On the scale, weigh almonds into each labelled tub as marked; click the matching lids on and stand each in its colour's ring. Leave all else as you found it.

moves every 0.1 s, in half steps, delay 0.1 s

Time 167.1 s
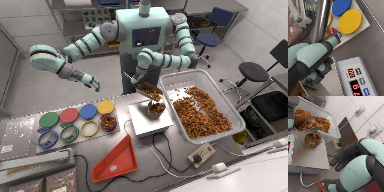C556 R453622342518598510594486468026t512520604i518559605m503559605e399629393 L504662378527596506575475562000t558423568i519462548m505463545e581628405

R589538525486530492500e534580504 L582484512501486498500
R587538524487530491500e534570504 L580484511501486498500
R586538526489528492500e537562504 L580484511500488500500
R586538526486528492500e545560501 L582484512500488500500
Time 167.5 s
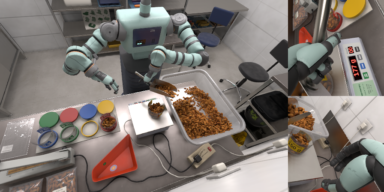C556 R473631347524597495583477450026t512520604i518559605m503559605e405645394 L522659381526596509568475569000t558423568i519462548m505463545e597626410

R589538525486528492500e553558499 L583484510502486501500
R589538525486530492500e562556499 L587484508503486504500
R590536523486530492500e571556499 L588482504503488506500
R590536523486528492500e582558503 L587484503503488506500
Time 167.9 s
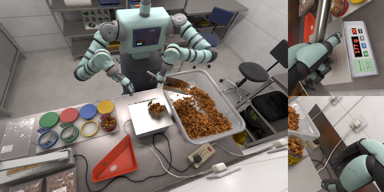C556 R492641351526594480569467435026t512520604i518559605m503559605e416658394 L540656382523597511562477575000t558423568i519462548m505463545e612625419

R587536524485528494500e590558510 L588486501504488509500
R587536524485530494500 L589486500505490512500
R587538524486530492500 L590486498504490514500
R581534523486528492500 L588486497504488514500
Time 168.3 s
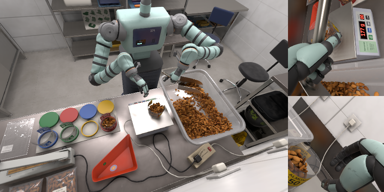C556 R512649356525590465552457426026t512520604i518559605m503559605e435670396 L559654382514598516557479579000t558423568i519462548m505463545e625626433

R549518515491516495500 L588486497505488512500e533502556
L581486498503490511500e525500547
R496498500 L546490499502494505500e514500528
L511494501
